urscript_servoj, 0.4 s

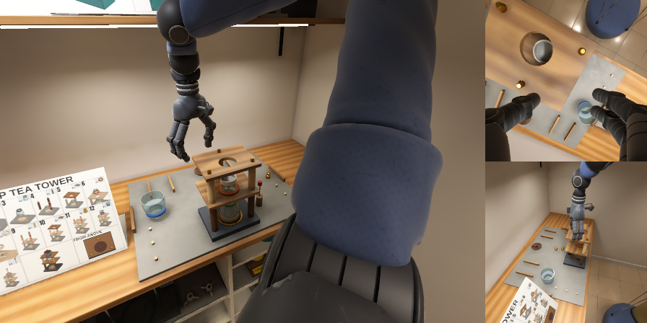R joints 1 132 -2 122 -64 33 50, 520 -566 1142, 0 -1 -100, 19 98 -1, 81, tips 0 -53 176, 15 51 178, -15 51 178. Torso joints 646. Base. Head -62 32. Camera 95 -87 1483, 40 -75 -53, -88 -47 0
servoj([0.0093, 2.2986, -0.0334, 2.1353, -1.1165, 0.5738, 0.8800])
rq_move(119)
set_thumb([0.000, -0.053, 0.176])
set_index([0.015, 0.051, 0.178])
set_middle([-0.015, 0.051, 0.178])
set_torso([0.646])
set_base([0.000, 0.000, 0.0000])
set_head([-1.0826, 0.5574])

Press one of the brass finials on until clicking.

servoj([-0.0300, 2.3203, -0.0355, 2.0900, -1.0811, 0.5847, 0.5678])
rq_move(118)
set_base([0.000, 0.000, 0.0002])
set_head([-1.0801, 0.5582])
